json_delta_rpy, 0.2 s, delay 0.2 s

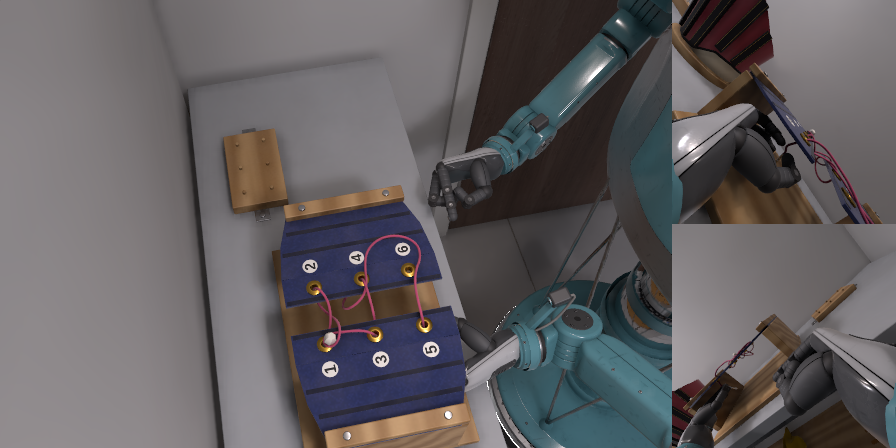R 351 -157 813, 45 89 0, 89 -45 1, 0, tips 21 44 80, 18 47 124, 6 44 74. L 476 27 847, 76 -65 11, -65 -76 0, 7, tips 18 -31 106, 18 -63 108, 7 -44 74. Base. Camera 636 326 1674, -11 -51 -85, -97 25 -3

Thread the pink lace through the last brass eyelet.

{"left": {"grip": 0.01, "thumb": {"thumb_x": 0.0, "thumb_y": -1.8, "thumb_z": 0.7}, "index": {"index_x": 0.9, "index_y": 2.4, "index_z": 0.1}}}
